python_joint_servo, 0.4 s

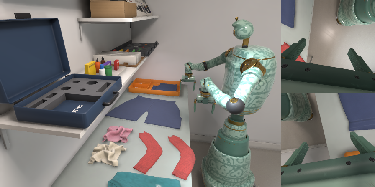R joints 50 45 -56 116 108 -128 14, 399 -213 962, 0 0 -100, 100 0 0, 110. L joints 46 54 -61 135 106 -123 24, 307 216 960, -1 0 -100, -100 1 1, 110. Torso joints 399. Base. Camera 547 1511 1606, 15 -91 -38, -99 -16 0
right.servo_j([0.871, 0.779, -0.977, 2.024, 1.882, -2.227, 0.251])
right.gripper.move(0.110)
left.servo_j([0.801, 0.944, -1.067, 2.355, 1.848, -2.155, 0.417])
left.gripper.move(0.110)
torso.move(0.399)
base.move(0.000, 0.000, 0.000)

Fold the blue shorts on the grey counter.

base.move(0.054, 0.015, -0.062)
